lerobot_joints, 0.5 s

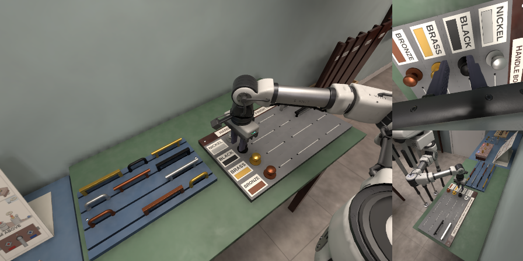R joints 79 92 -85 125 -86 93 -45, 620 -114 95, 1 -1 -100, 100 1 1, 30. Torso joints 621. Base. Camera 310 203 613, 63 -32 -71, -53 -85 -8
{"j1.pos": 79.1, "j2.pos": 91.9, "j3.pos": -85.0, "j4.pos": 124.9, "j5.pos": -86.3, "j6.pos": 92.7, "j7.pos": -44.7, "grip.pos": 28, "t1.pos": 621.3, "forward.pos": 0.0, "left.pos": 0.0, "turn_left.pos": 0.0}

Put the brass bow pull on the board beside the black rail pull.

{"j1.pos": 62.4, "j2.pos": 93.2, "j3.pos": -85.2, "j4.pos": 128.4, "j5.pos": -84.7, "j6.pos": 91.9, "j7.pos": -24.4, "grip.pos": 28, "t1.pos": 619.1, "forward.pos": 0.0, "left.pos": 0.0, "turn_left.pos": 0.0}
